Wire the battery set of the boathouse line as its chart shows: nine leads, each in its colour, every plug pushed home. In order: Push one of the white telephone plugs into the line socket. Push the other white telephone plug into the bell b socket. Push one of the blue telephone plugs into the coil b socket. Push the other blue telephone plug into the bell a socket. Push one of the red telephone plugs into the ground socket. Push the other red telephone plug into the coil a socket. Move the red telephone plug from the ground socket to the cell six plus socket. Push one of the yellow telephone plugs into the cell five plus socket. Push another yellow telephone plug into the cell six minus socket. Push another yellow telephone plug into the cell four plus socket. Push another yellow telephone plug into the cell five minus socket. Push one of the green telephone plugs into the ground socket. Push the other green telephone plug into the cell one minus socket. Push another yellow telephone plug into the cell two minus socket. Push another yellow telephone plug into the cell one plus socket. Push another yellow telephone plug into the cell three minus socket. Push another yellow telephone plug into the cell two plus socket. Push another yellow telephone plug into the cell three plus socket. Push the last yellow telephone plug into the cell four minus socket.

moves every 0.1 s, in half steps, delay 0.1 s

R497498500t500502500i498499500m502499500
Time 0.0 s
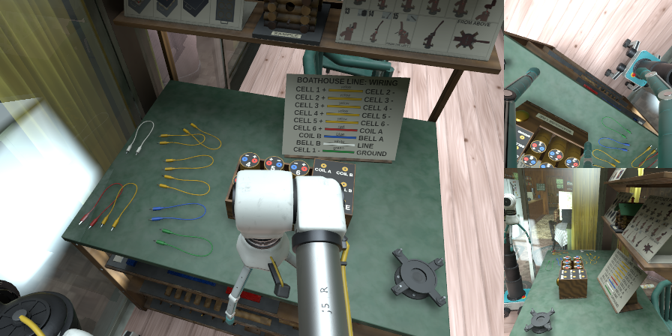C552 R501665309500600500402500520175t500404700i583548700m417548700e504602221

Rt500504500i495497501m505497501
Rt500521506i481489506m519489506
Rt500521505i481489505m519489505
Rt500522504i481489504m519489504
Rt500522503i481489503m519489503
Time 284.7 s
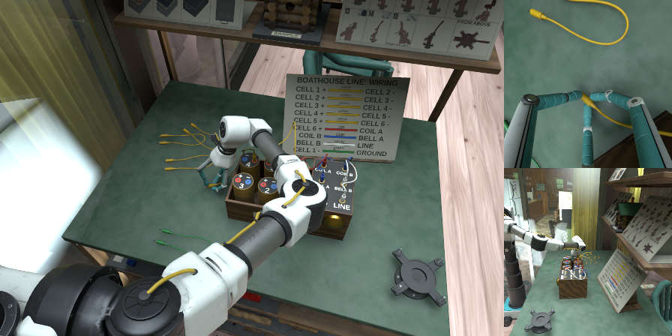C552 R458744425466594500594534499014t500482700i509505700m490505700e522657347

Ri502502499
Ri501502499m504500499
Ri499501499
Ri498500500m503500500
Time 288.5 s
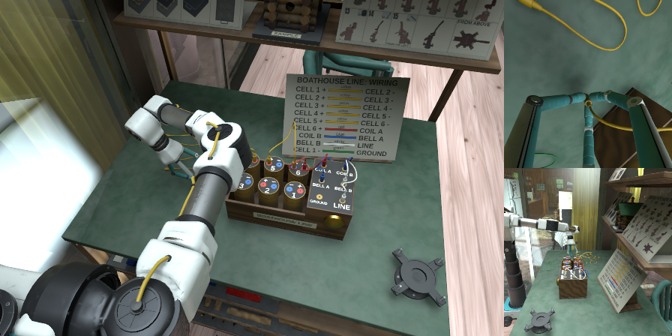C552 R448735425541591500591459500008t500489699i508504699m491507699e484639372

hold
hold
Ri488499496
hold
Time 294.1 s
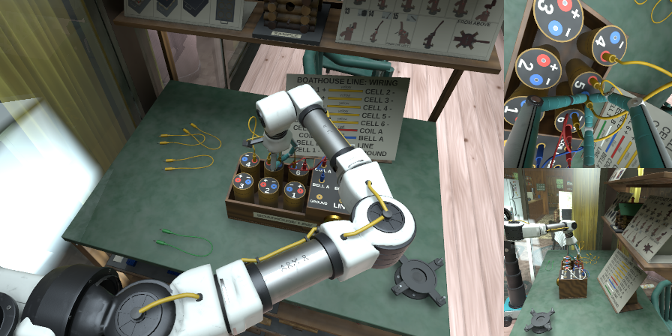C552 R516703417508595529528470591006t500491697i507505699m491507699e548629316

R497510494503500497500t500518493i472483486m528482485
R497512494i472483485m529481485
R498514496
R500518497i472482485
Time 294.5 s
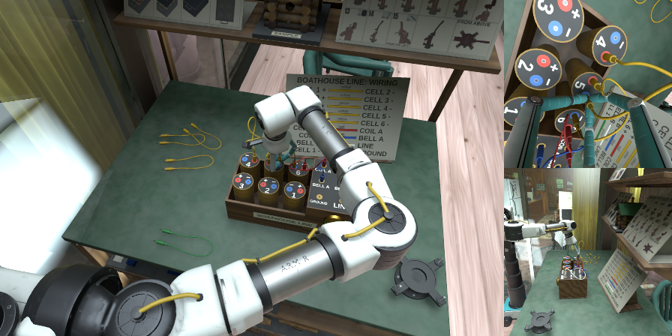C552 R515703417509595531528468590006t500492697i506505699m491508699e548629315

R500522497
R501526496
R501528496
R503532497
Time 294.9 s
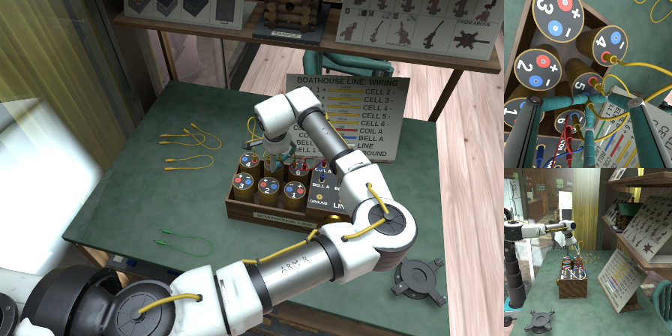C552 R515704417509595531528467590006t500492696i506505699m492508699e548629315

R501528499
hold
R501528499
hold
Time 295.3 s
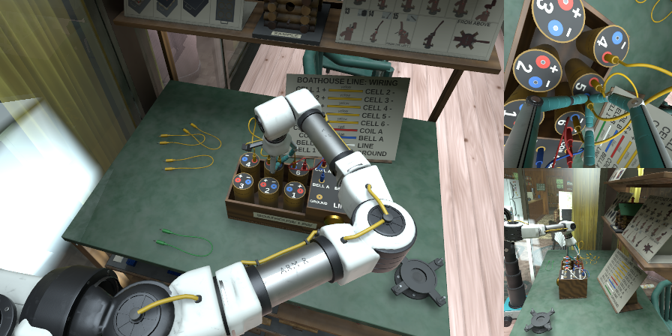C552 R515704417509594532528467590005t500493696i506506699m492508699e548629315

hold
R503512497t500513495i476484488m525483487
R503500497t500498500i494494496m508492495
R501496499t500481503i514506500m488504499
Rt500476503i521511501m481509500
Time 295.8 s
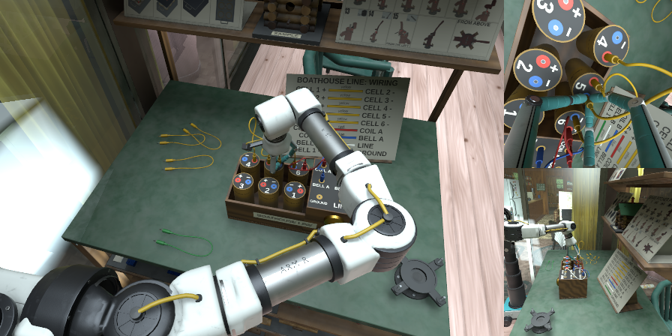C552 R516704417509595531528468590008t500490696i507505698m491507699e548629315

Rt500479503i523513502m478511502
R497494494t500485502i513507501m483509501
R497480497497500500500t500488502i503501500m489505500e499486504
R499460499493500502500t500489502
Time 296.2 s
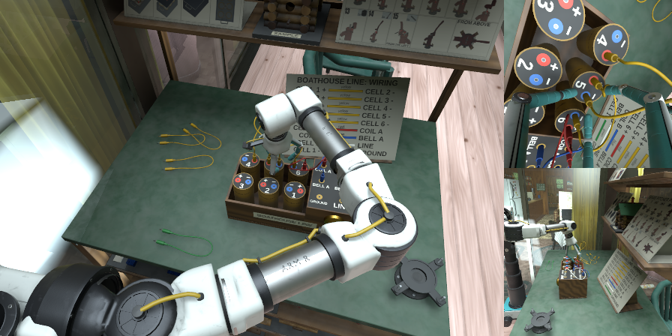C552 R516703417509595530528468591053t500471699i530518700m469518699e548629315

R499438501489500503500t500493501i498499500m497501500
R497424500486500503500t500503500m500500501
R497420500486500503500t500505499m503498500
R497420500486500503500t500505499m506497500
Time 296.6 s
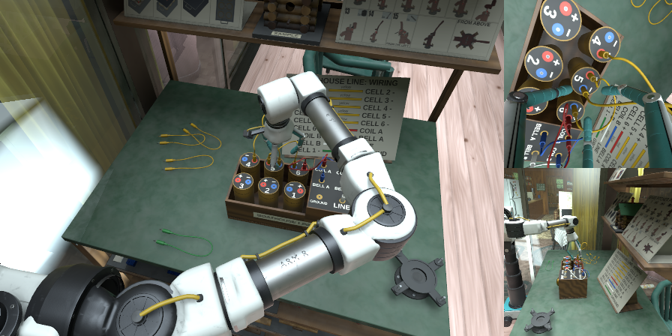C552 R516694417507597524529475592059t500464700i528516700m466519700e547625317

R499418501486500503500m506498500
R497420500486500503500
R496422502486500503500
R496422502486500503500
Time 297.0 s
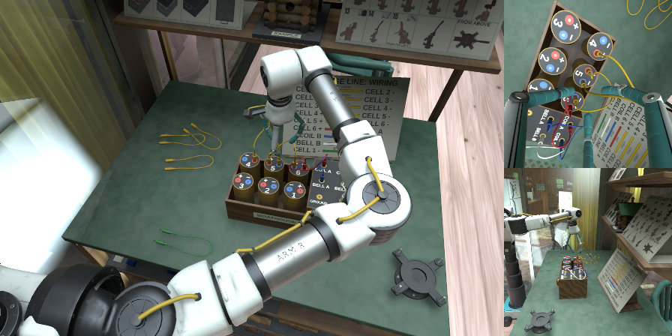C552 R516681417505599517529483594052t500468699i528516700m472516700e545621322

R496420502486500503500
R499422501486500503500
R499428501487500502500
R497440500487500502500
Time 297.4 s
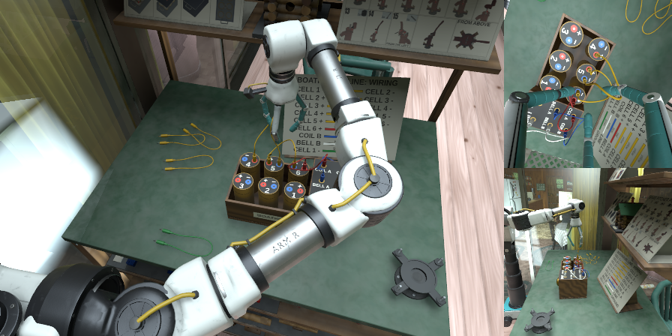C552 R516669417502600509529491595052t500468699i528516700m472516700e542616327

R497460497
R497478497
hold
hold
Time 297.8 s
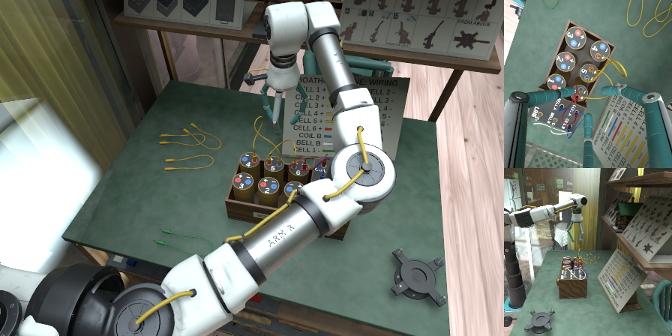C552 R516662417501600504529496595052t500468699i528516700m472516700e539612331

hold
hold
hold
hold
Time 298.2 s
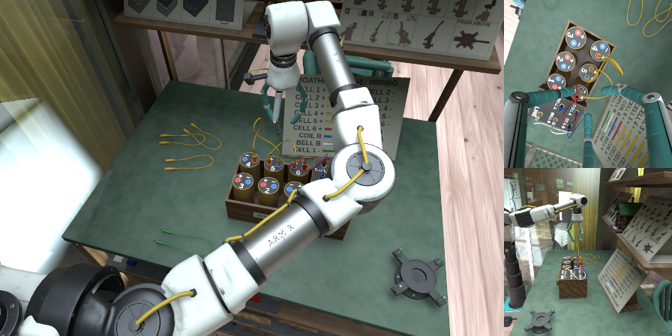C552 R516662417502600504529496595052t500468699i528516700m472516700e539612331

hold
R465508485500514503500t500503500i497498500m503498500
R431516469502528507500t500508500i492495500m508495500
R396524454502542510500t500511500i489494500m510494500e515514481
R379526446502550513500t500511500i490494500m509494500e515514481
R371530442501554514500t500504499i495497498m505497498
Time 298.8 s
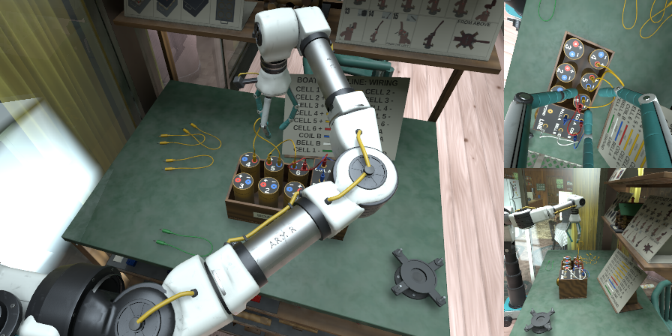C552 R507665413499600505541496591035t500476699i521512700m479512700e540614330

R369532442499554516500t500501500i499499500m501499500
R369532442498554517500t500501500i498499500m502499500
R369532442497554519500t500507499i491495498m508495498
R367532441495554517500t500502500i499500500m501500500
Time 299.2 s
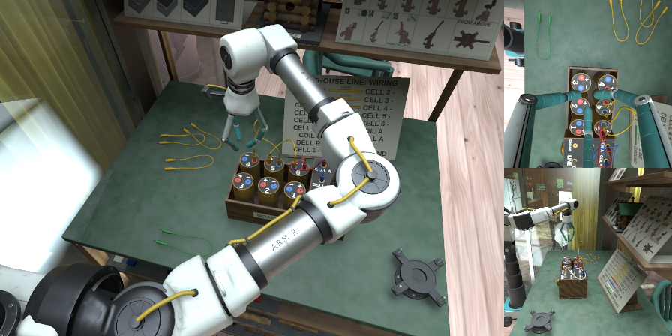C552 R486670404493600507567499574025t500481699i516509699m484509699e541616329

R367532441495556517500t500503499i496497499m505497499e491512516
R367534444494556516500t500498501i505503502m496503502e490510520
R370540444494556516500m497502501e487510523
R377552445492556517500e486518525
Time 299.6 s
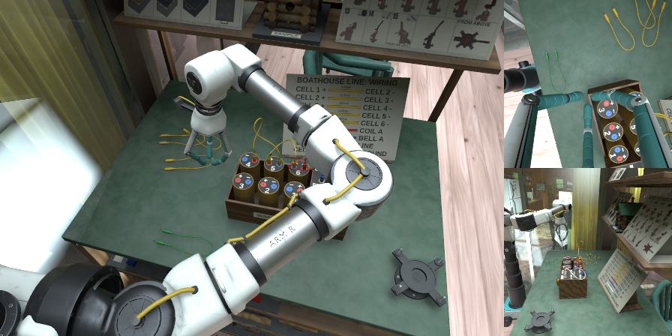C552 R464675395486599508586508550015t500485698i511506698m489506698e539618332

R386570450491558519500
R402590456491558519500
R416608461490556520500
R428620467488554519500
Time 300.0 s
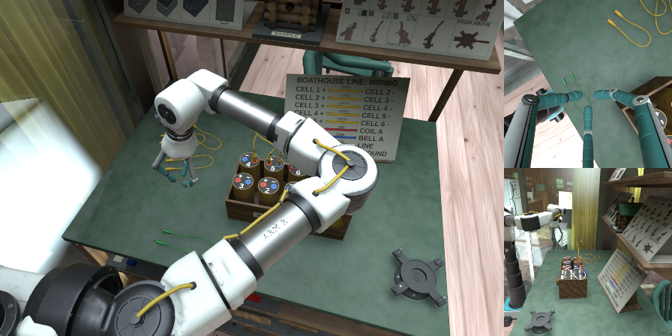C552 R444686387480597509596519519022t500483699i515509700m485509699e536621338

R436628469488554519500
R441632473488550516500e492570509
R446634476489546515500e492570506
R458634481492534512500e489570503
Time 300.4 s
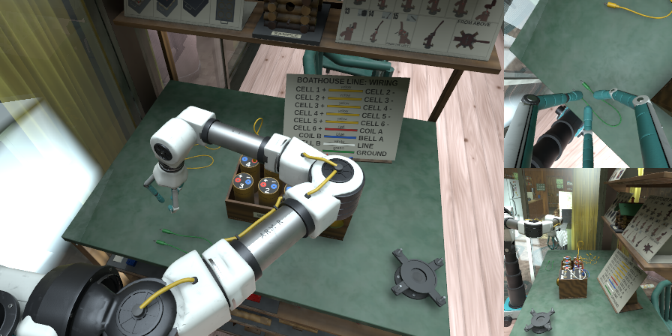C552 R433707382472596510595529487022t500483699i515509700m485509699e534632340

R472634486495524509500e493572496
R485616492
R494594495
R497556497
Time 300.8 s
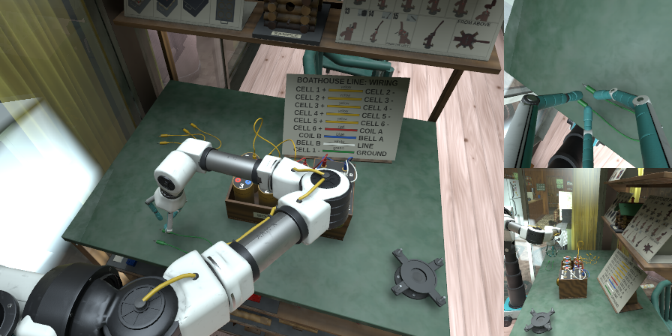C552 R427729380468594510590533470022t500483699i515509700m485509699e531644342

hold
hold
R499500499
hold
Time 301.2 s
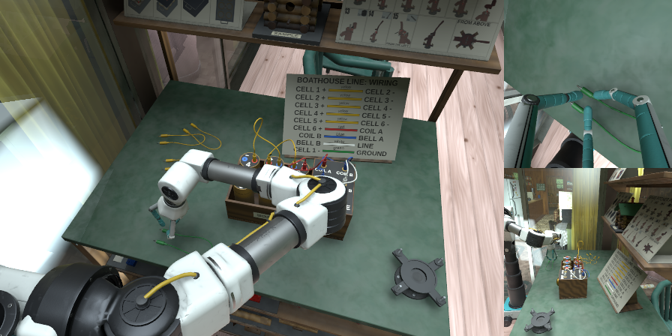C552 R427736379468594511589534470022t500483699i515509700m485509699e530648341

hold
R486520501
R478536504
R476544503
R486536501
R493526499
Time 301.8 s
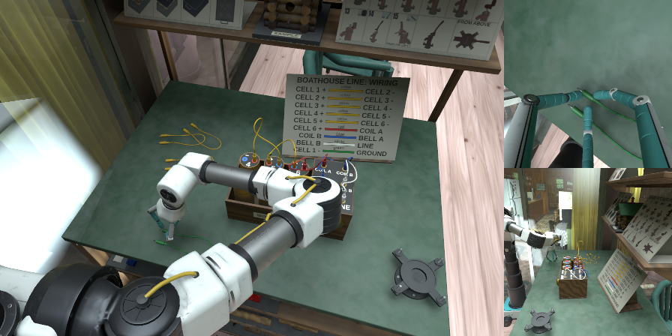C552 R424741380468594510589533470022t500483699i515509700m485509699e528651343

R497520497
R496512499
R496506499
R494506500
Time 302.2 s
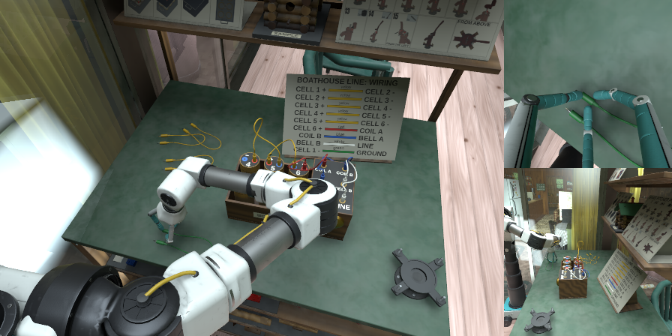C552 R424744380468594511589534470022t500483699i515509699m485509699e527653343

R492506500
R492506500
Rt500499501
hold
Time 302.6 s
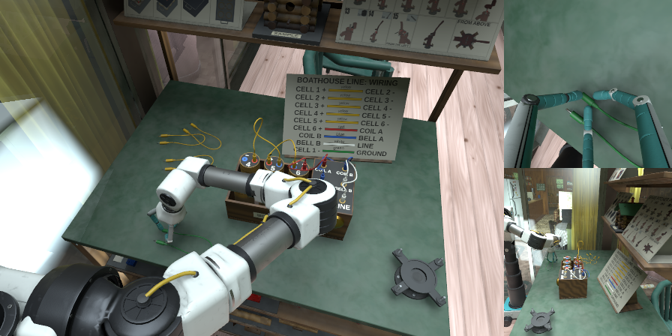C552 R423744380468594511589534470021t500483699i514508699m485509699e527653344

Rm499500501
Ri502501501
hold
Ri497498501m503498501
hold
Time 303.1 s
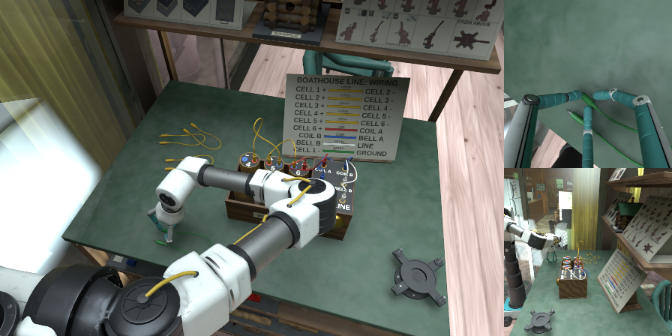C552 R423744380468594511589534470021t500482700i514508699m486508699e526653344

Ri497498501m504499501
Ri496498501m505499501
Ri496498501m505500501
Ri495499500m506500500
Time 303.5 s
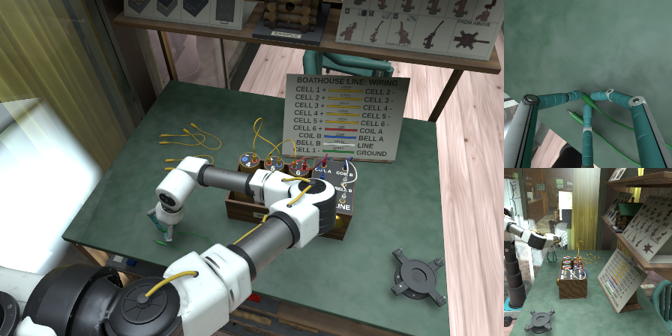C552 R423744380468594511589534470015t500482700i511505700m489505700e526653344

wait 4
Rt500505499
Rt500507498
Rt500508498m504500499
Rt500508498
hold
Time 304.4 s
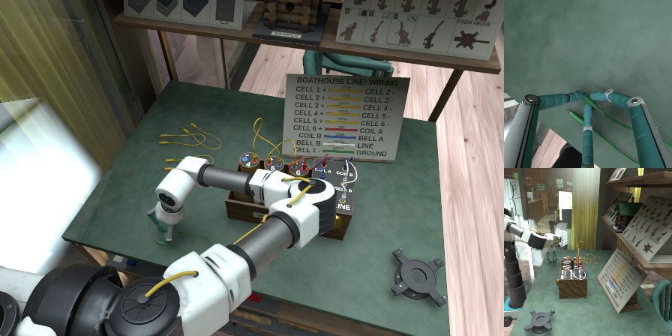C552 R423744380468594511589534470013t500485699i510505701m490506701e526653344

Rt500506499i497499499
hold
hold
hold
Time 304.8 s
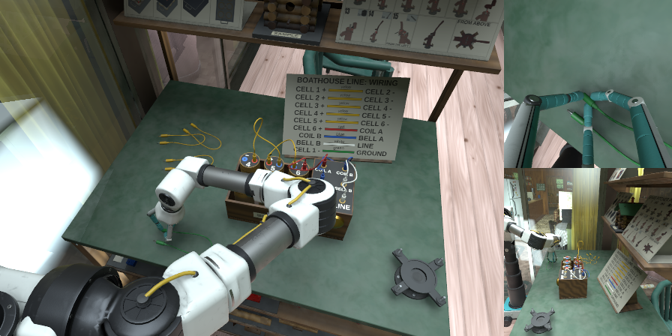C552 R423744380468594511589534470013t500485700i510506701m490506701e526653344

R490490502492500476500t500504499i492496497m507495497
R480474504484500453500t500508497i488493495m512493495e403458598
R471464508479500434500
R466466510477500427500
R468478509478500426500t500504499i489495496
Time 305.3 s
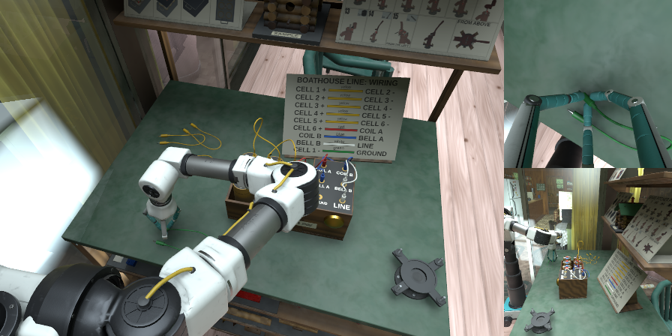C552 R422742381486599504594514469010t500488698i510504700m491505700e514648356

R469488507477500425500
R471496508477500427500
R471502506478500432500i488496496m512496496
R478506504485498451500
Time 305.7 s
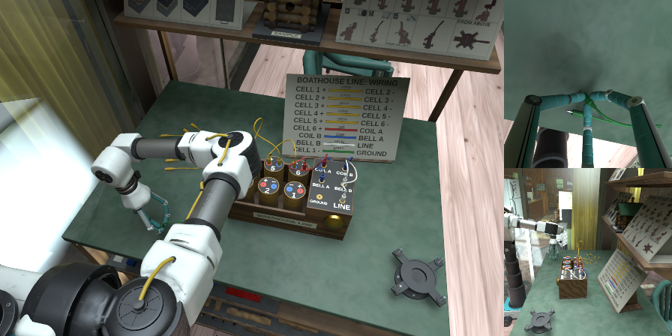C552 R420739382528596490591470470009t500488698i510504700m491504700e483644372

R486508501
R490508502
R487508502
R480504504
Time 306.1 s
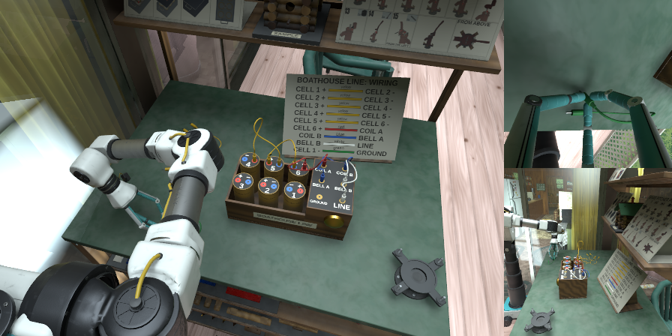C552 R418740382548586484582450473009t500488698i510505700m491505700e465646375

R476504505
R475504507i488495496
R475502507i487496496
R480496504t500501500
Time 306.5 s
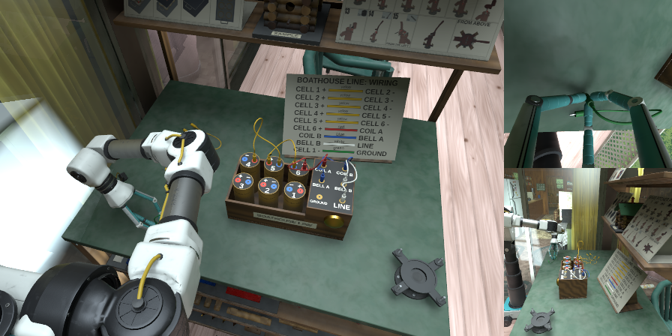C552 R415740383548586484582450473008t500490698i509505700m491506700e462646375

R487484502501500501500
R496468499503500511500m512496496
R504456496508500521500
R511454494510500531500
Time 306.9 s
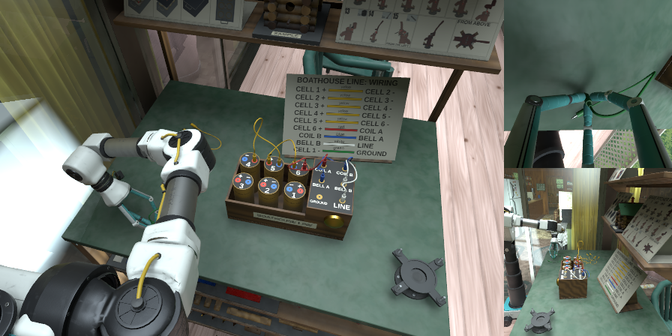C552 R413738384547587485583451473008t500488699i508505700m491505700e461645375

R511458494511500532500
R508472494508502524500
hold
hold
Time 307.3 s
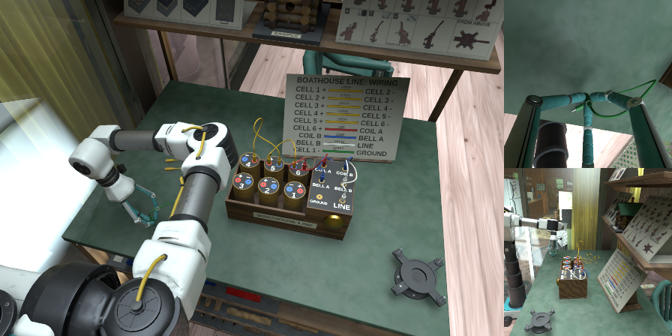C552 R414732383531594490590467471008t500488699i508505700m491505700e475641374

hold
Ri488497495
hold
Rm512497495
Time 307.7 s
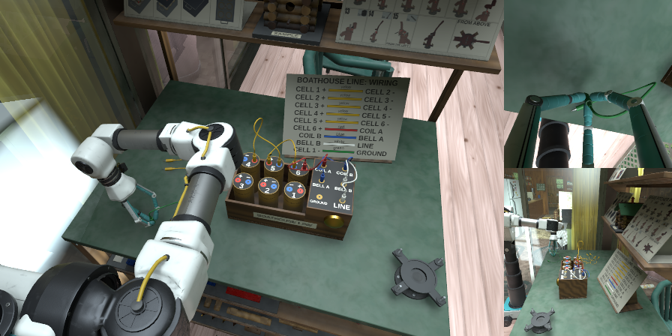C552 R414732383530595491590469470008t500488699i508505700m491505700e477640374

hold
hold
Rm512497496
hold
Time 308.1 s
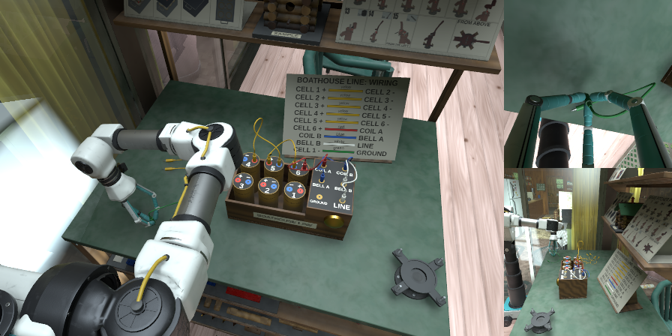C552 R414732383530595491590469470008t500488699i508505700m492505699e477640374

hold
hold
Rt500501500
hold
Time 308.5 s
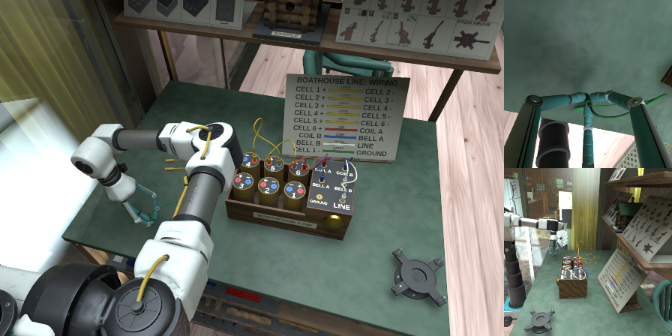C552 R414732383530595491590469470008t500489699i508505700m492505700e477640374

hold
hold
R499488499501502501500
R498474496503506503500
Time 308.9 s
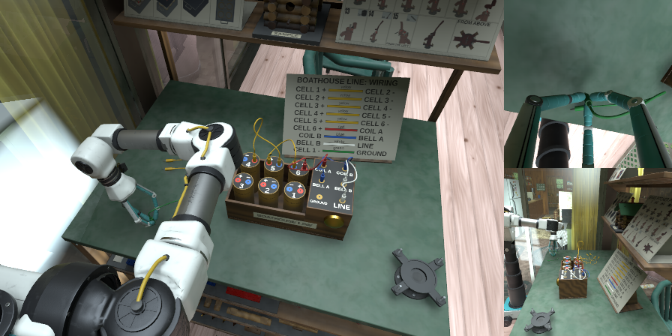C552 R414732383530595491590469470008t500488699i508505700m492505700e477640374

R498454493504512504500
R498440487507518507500
R498422485509524508500
R499406483510528509500
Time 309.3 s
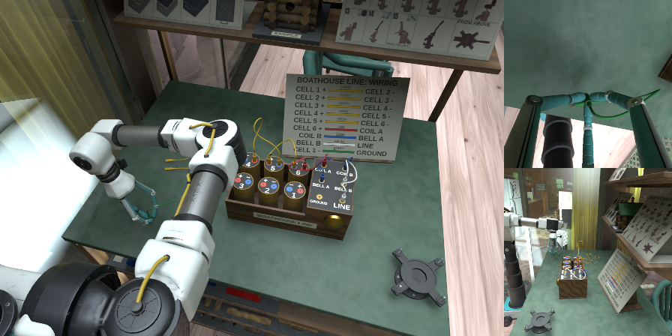C552 R414726383527596491589472464008t500488699i508505700m492505700e480637374

R496386480512534511500
R499372477512538514500
R504358474513546515500
R516352471512550516500i488497496
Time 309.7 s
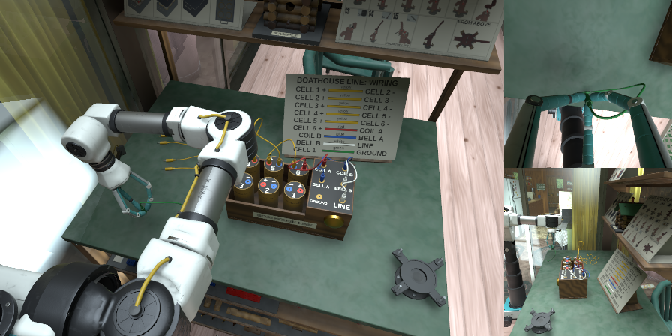C552 R413709380519598494582481447008t500488699i508505700m492505700e487629372

R531358469512554516500
R547370467511556515500
R565386464508556512500
R581402465505556510500e603454434
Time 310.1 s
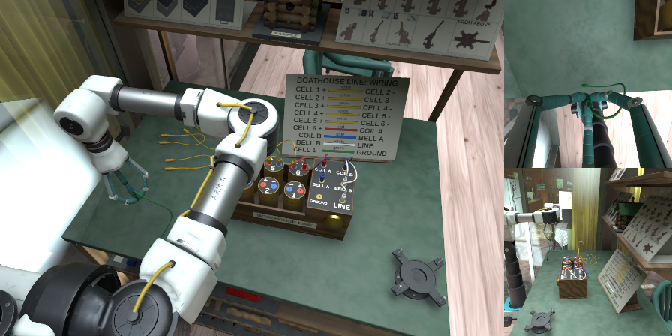C552 R417685376508600498564493424008t500488699i508505700m492505700e499618367

R597420464503556508500t500502499
R614438464503556506500
R633456461502556504500
R647470461501556501500
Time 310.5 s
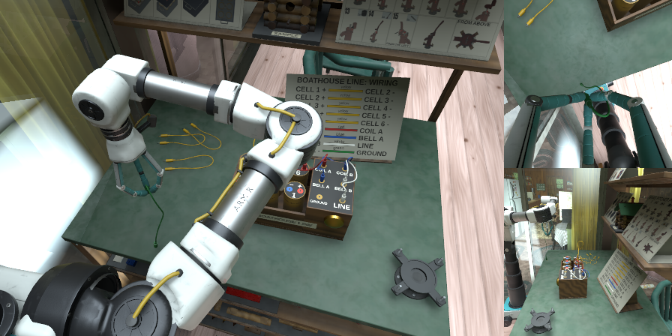C552 R432671370501600499536499407008t500488698i508505700m492505700e517612355

R658482460500554500500
R664490460499554499500
R667496460499554499500e605524328
R667498460499554499500e588528323
